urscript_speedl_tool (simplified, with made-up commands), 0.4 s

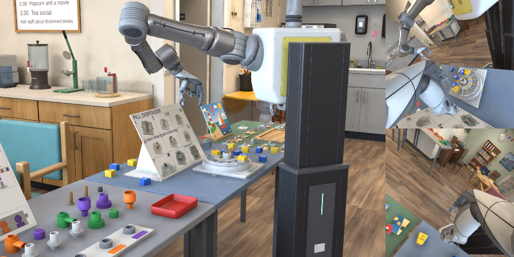R 440 397 2364, 0 100 0, 92 0 -40, 35, tips 13 15 134, 16 86 135, 7 47 80, -11 43 71. L -2 295 2034, 0 100 1, -93 0 -37, 36, tips 13 -14 134, 16 -86 136, 7 -47 80, -11 -43 72. Base. Camera 600, 0 20 98, 100 0 0

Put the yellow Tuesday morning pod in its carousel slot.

right: speedl(in_tool([0.000, 0.000, 0.000, 0.00, 0.00, 0.00]), a=5)
right: rq_move(168)
right: set_thumb([0.000, 0.000, 0.000])
right: set_index([0.000, 0.000, 0.000])
right: set_middle([0.000, 0.000, 0.000])
right: set_ring([0.000, 0.000, 0.000])
left: speedl(in_tool([-0.058, 0.284, -0.022, -0.02, 0.01, -0.49]), a=5)
left: rq_move(166)
left: set_thumb([0.000, 0.000, 0.000])
left: set_index([0.000, 0.000, 0.000])
left: set_middle([0.000, 0.000, 0.000])
left: set_ring([0.000, 0.000, 0.000])
set_base([0.000, 0.000, 0.000])
